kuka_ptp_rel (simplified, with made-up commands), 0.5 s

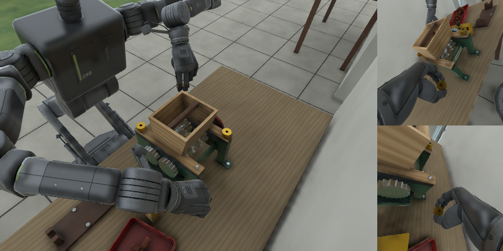R joints 105 34 -94 65 114 -59 -35, 653 -153 883, 0 0 -100, 50 87 0, 19, tips 15 29 124, 24 62 125, 6 63 125, -9 41 57, -21 40 53. L joints 116 63 -85 141 82 -70 48, 373 145 937, 0 0 -100, -83 56 -1, 19, tips 15 -29 124, 23 -64 125, 5 -62 125, -10 -41 58, -22 -41 52. Torso joints 175. Base. Camera 781 -344 1455, -39 53 -76, 78 62 3

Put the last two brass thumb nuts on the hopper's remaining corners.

R: PTP_REL {A1 5.12, A2 -3.28, A3 2.92, A4 -5.14, A5 3.76, A6 -9.39, A7 -4.48}
R: GRIP(3.9)
R: SET_thumb({thumb_x -0.9, thumb_y 0.4, thumb_z -0.1})
R: SET_ring({ring_x -1.0, ring_y 0.7, ring_z -0.4})
R: SET_little({little_x -0.3, little_y 0.9, little_z -0.9})
L: PTP_REL {A1 10.32, A2 -22.01, A3 -4.43, A4 -4.01, A5 -0.26, A6 -24.80, A7 52.71}
L: GRIP(4.3)
L: SET_ring({ring_x -0.4, ring_y -2.0, ring_z -2.3})
L: SET_little({little_x -0.4, little_y -0.8, little_z -1.2})
